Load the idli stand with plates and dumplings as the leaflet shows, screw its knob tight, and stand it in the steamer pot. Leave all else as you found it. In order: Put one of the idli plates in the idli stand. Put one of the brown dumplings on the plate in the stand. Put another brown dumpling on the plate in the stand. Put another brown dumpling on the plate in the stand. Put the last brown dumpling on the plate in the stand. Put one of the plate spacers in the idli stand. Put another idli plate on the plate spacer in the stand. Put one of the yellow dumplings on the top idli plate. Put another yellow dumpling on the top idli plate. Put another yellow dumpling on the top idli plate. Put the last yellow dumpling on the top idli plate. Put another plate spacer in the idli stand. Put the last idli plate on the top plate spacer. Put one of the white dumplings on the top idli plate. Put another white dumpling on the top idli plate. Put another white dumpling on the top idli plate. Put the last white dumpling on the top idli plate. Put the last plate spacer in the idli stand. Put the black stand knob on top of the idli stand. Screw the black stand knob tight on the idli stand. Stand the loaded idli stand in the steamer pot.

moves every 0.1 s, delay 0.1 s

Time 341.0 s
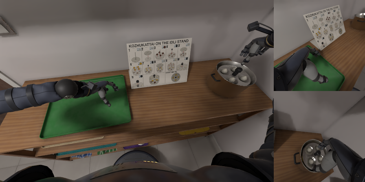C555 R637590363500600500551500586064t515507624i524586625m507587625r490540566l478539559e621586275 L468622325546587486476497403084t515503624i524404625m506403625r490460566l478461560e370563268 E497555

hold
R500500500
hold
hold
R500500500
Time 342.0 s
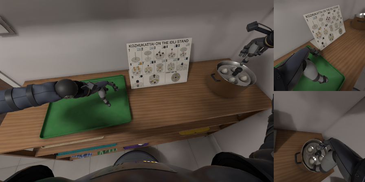C555 R636591363500600499551501586064t515507624i524586625m507587625r490540566l478539559e620586275 L468622325546587486476497403084t515503624i524404625m506403625r490460566l478461560e370563268 E497555

hold
hold
hold
hold
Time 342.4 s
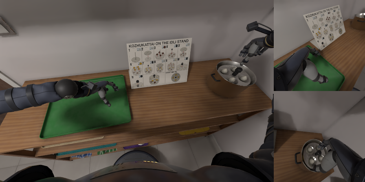C555 R636591363500600499551501586064t515507624i524586625m507587625r490540566l478539559e620586275 L468622325546587486476497403084t515503624i524404625m506403625r490460566l478461560e370563268 E497555

hold
hold
hold
hold
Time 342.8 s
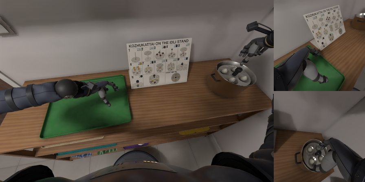C555 R636591363500600499551501586064t515507624i524586625m507587625r490540566l478539559e620586275 L468622325546587486476497403084t515503624i524404625m506403625r490460566l478461560e370563268 E497555

done
